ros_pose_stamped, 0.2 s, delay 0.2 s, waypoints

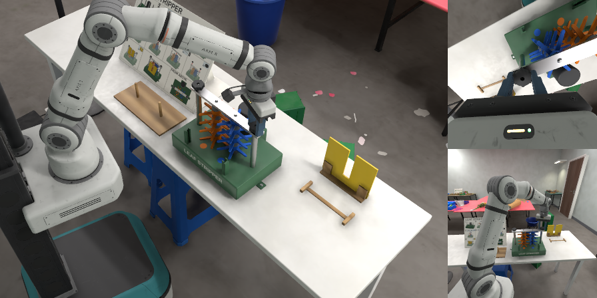R 518 -280 230, 0 1 -100, 7 100 1, 35. Base. Camera -46 -1087 1252, 33 57 -75, 87 -49 1
pose: {position: {x: 0.5182, y: -0.2803, z: 0.2303}, orientation: {x: -0.034, y: -0.999, z: -0.003, w: 0.002}}
gripper: {position: 0.0346}
base: {forward: 0.0000, left: 0.0000, turn_left: 0.000}

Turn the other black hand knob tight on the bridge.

pose: {position: {x: 0.5182, y: -0.2805, z: 0.2301}, orientation: {x: -0.494, y: -0.869, z: -0.003, w: 0.001}}
gripper: {position: 0.0248}
base: {forward: -0.0002, left: 0.0000, turn_left: 0.000}
